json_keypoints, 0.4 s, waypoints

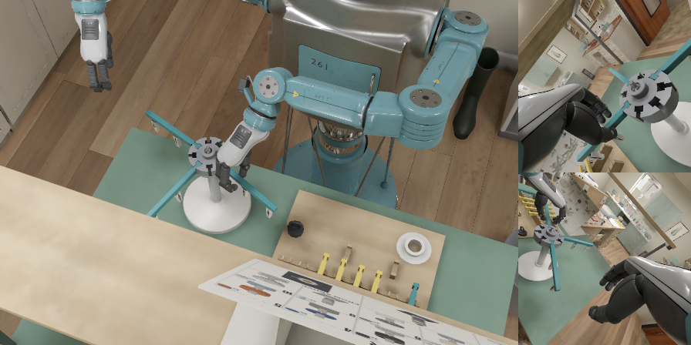R 426 -420 333, 0 0 -100, 94 34 0, 44, tips 15 17 124, 22 76 125, 4 76 125. L 501 -99 226, 15 6 -99, -93 34 -12, 20, tips 14 -29 125, 21 -64 126, 3 -64 126. Base. Camera 1098 232 1400, -46 -21 -86, -38 92 -2
{"right": {"points": [425.9, -419.6, 453.0, 396.4, -430.6, 332.9, 456.1, -408.8, 333.1], "thumb": [14.7, 17.3, 124.1], "index": [21.7, 75.7, 125.2], "middle": [4.3, 76.0, 125.4]}, "left": {"points": [483.2, -106.2, 344.5, 482.2, -92.0, 223.6, 519.8, -105.8, 228.5], "thumb": [14.4, -28.9, 124.6], "index": [21.3, -64.4, 125.6], "middle": [3.4, -64.1, 125.8]}, "base": [0.0, 0.0, 0.000]}

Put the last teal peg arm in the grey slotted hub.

{"right": {"points": [425.7, -419.6, 453.0, 395.9, -430.9, 332.9, 456.3, -408.8, 333.1], "thumb": [14.7, 16.7, 124.1], "index": [21.6, 75.3, 125.1], "middle": [3.8, 75.5, 125.0]}, "left": {"points": [512.8, -119.1, 344.5, 517.4, -106.2, 223.6, 544.9, -134.9, 228.2], "thumb": [15.0, -29.6, 124.6], "index": [21.3, -64.1, 125.6], "middle": [3.5, -63.9, 125.8]}, "base": [0.0, 0.1, 0.000]}
